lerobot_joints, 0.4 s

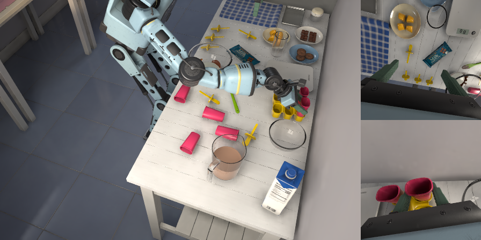R joints 86 27 -61 58 45 -39 20, 782 -249 73, 75 15 -64, 20 -98 1, 50. L joints 120 37 -85 106 96 -96 70, 475 151 225, 0 0 -100, 0 -100 0, 110. Torso joints 419. Base. Camera 614 -1196 1057, -23 56 -79, 93 36 -1
{"right_j1.pos": 86.1, "right_j2.pos": 27.5, "right_j3.pos": -61.1, "right_j4.pos": 57.8, "right_j5.pos": 44.8, "right_j6.pos": -39.5, "right_j7.pos": 20.4, "right_grip.pos": 45, "left_j1.pos": 120.1, "left_j2.pos": 36.8, "left_j3.pos": -85.3, "left_j4.pos": 106.4, "left_j5.pos": 95.8, "left_j6.pos": -96.2, "left_j7.pos": 70.1, "left_grip.pos": 100, "t1.pos": 418.8, "forward.pos": 0.0, "left.pos": 0.0, "turn_left.pos": 0.0}

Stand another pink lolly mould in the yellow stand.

{"right_j1.pos": 85.4, "right_j2.pos": 26.8, "right_j3.pos": -61.1, "right_j4.pos": 56.6, "right_j5.pos": 44.4, "right_j6.pos": -38.2, "right_j7.pos": 20.2, "right_grip.pos": 41, "left_j1.pos": 120.1, "left_j2.pos": 36.8, "left_j3.pos": -85.2, "left_j4.pos": 106.4, "left_j5.pos": 95.8, "left_j6.pos": -96.2, "left_j7.pos": 70.1, "left_grip.pos": 100, "t1.pos": 418.9, "forward.pos": 0.0, "left.pos": -0.1, "turn_left.pos": 0.0}
